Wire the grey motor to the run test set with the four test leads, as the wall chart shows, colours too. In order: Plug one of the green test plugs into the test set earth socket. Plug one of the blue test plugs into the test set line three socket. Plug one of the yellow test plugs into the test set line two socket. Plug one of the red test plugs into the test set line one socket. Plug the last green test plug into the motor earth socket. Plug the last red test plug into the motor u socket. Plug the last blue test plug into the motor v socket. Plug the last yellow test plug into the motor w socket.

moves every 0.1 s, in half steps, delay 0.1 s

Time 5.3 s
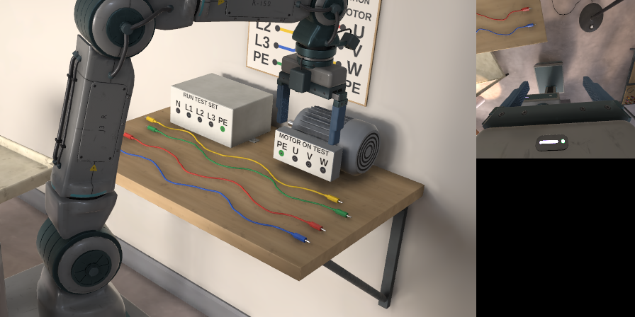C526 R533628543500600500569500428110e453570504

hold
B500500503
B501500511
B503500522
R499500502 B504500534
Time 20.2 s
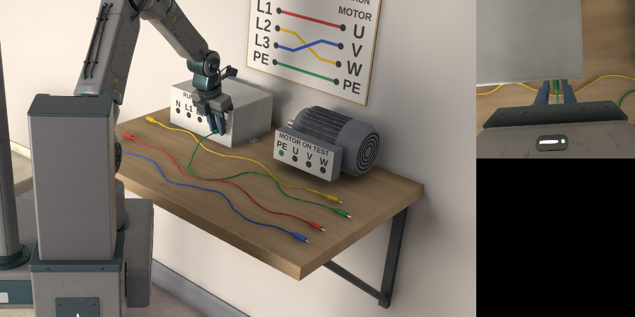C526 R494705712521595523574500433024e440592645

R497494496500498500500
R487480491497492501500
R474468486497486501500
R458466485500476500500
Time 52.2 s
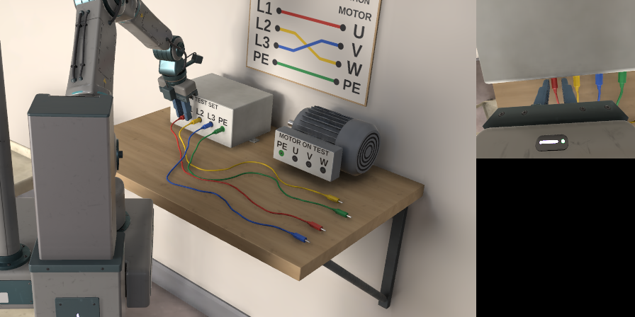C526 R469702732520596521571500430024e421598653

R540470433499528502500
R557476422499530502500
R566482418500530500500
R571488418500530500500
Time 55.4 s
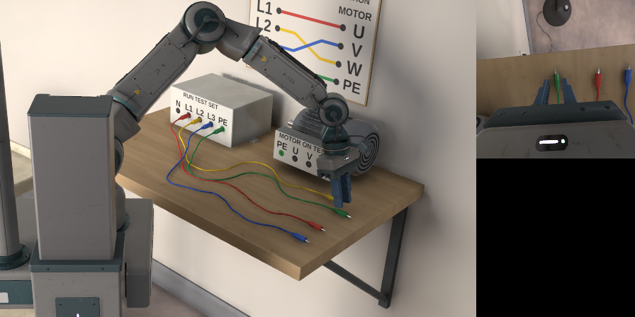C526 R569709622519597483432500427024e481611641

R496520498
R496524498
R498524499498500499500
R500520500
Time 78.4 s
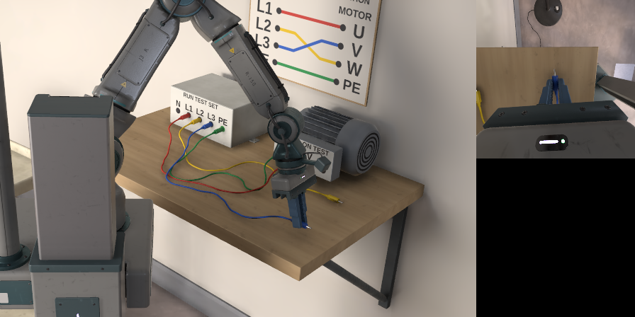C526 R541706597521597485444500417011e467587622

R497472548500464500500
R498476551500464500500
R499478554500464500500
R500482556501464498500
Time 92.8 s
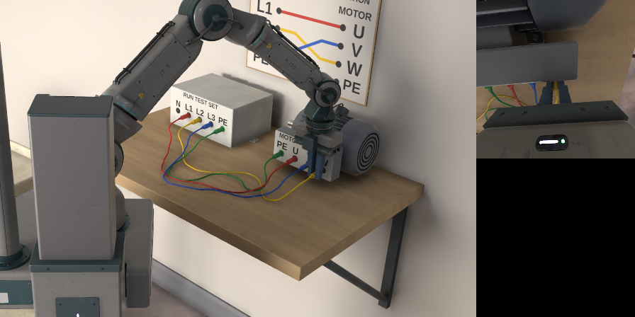C526 R556706650502600501574499433011e483600625

R507500508
R509498509
R509498509
R510498512
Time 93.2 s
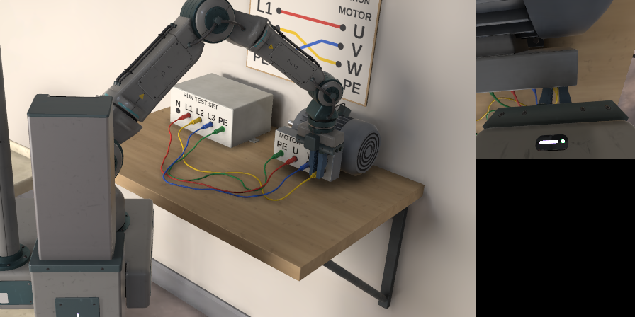C526 R557706651501600501574499433011e484601626

R510498512
R513500514
R515500515
R516500517
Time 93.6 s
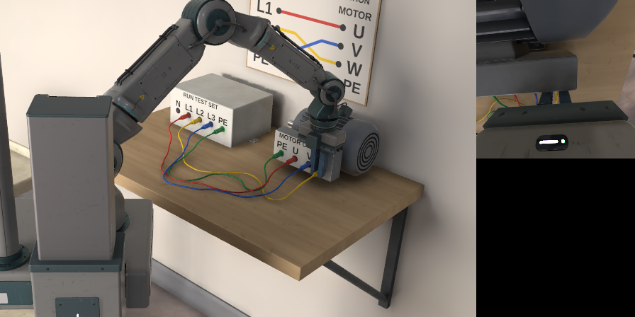C526 R558706652501600500574500433011e485603627

hold
R509500509
R508500506
R504500505
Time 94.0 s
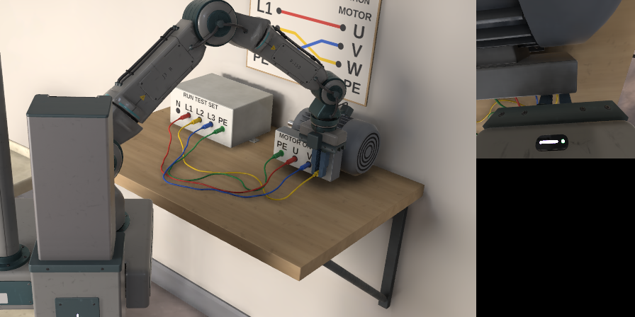C526 R558706652501600500574500433011e485603627

R502500501
R498500499
R496500498
hold
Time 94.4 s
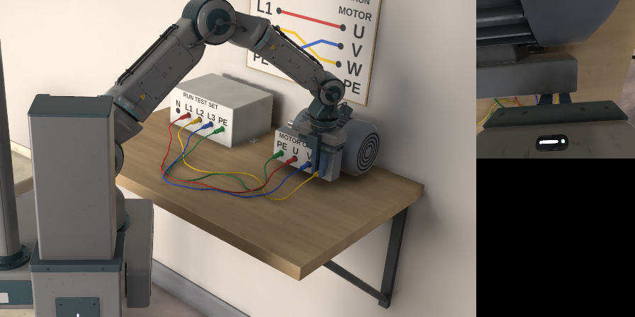C526 R558706652502600501574499433011e485602626

R496498498502500501500
hold
hold
R498498499
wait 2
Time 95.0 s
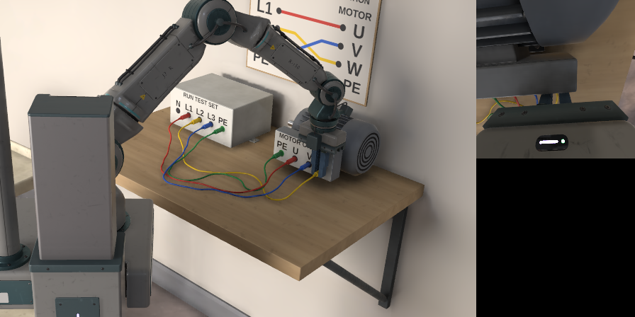C526 R558706652502600502574500433011e485602626

hold
R500500500
hold
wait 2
R500500500500500500513
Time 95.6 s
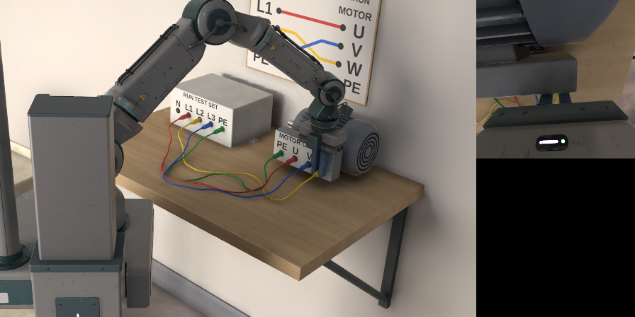C526 R558706652502600502574500433013e485602626

hold
hold
hold
R498496499
R496480495
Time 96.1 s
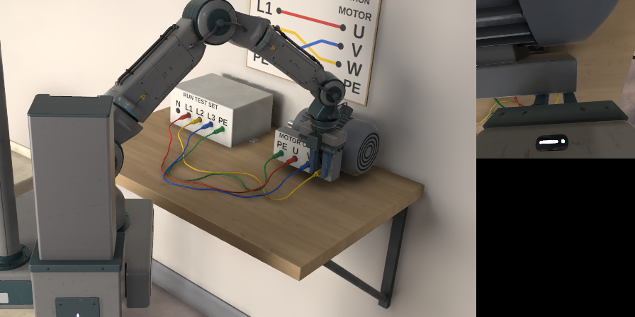C526 R558706652502600502574500433024e485602626

R491462491
R484442483
R476432473500500500540
R470430466500500500540
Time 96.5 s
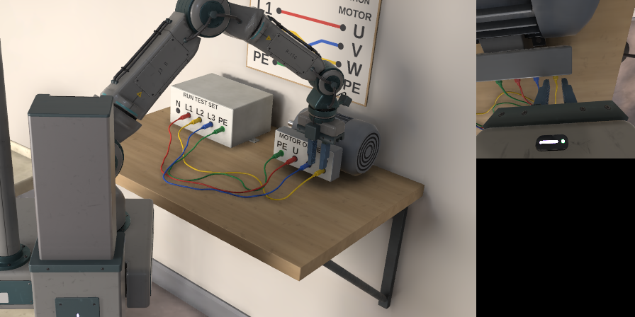C526 R555694649502600502574500433032e479595622

R466434462500500500540
R462438457499500502540
R458444455499500502540
R459450453500500500510
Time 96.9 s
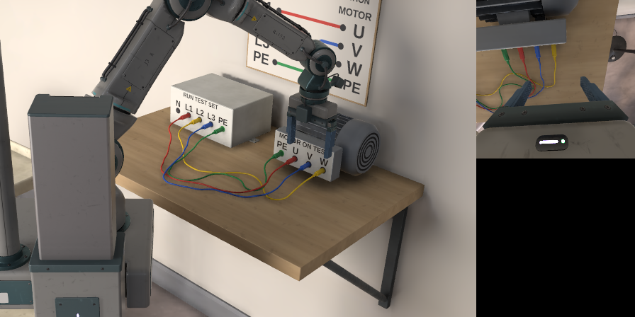C526 R546681640502600502574500433109e469585614

R462456457
R470468466
R480480478
R492492489
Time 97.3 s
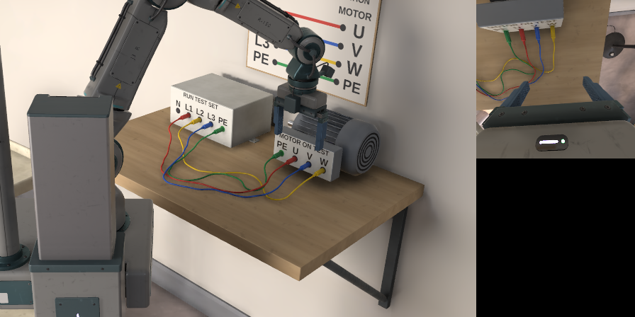C526 R540674633502600502574500433110e461579608

R497496496
R500500500
hold
hold
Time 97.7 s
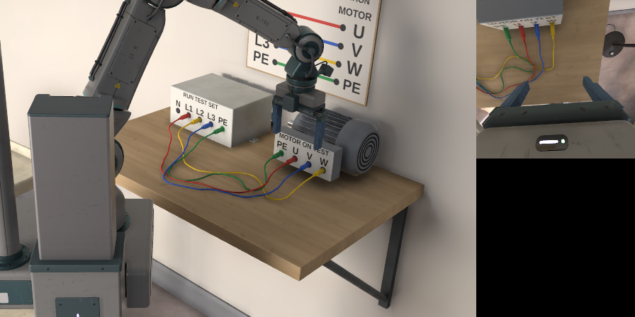C526 R540673632502600502574500433110e461578608

hold
hold
hold
hold
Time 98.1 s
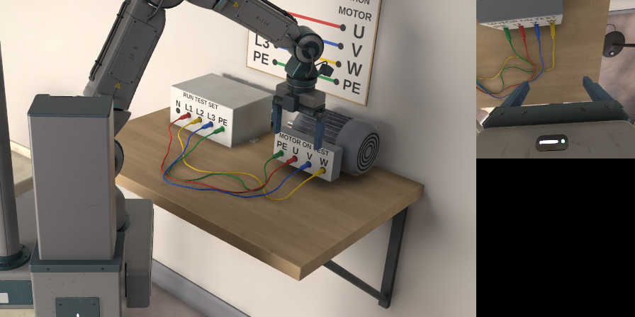C526 R540673632502600502574500433110e461578608

done
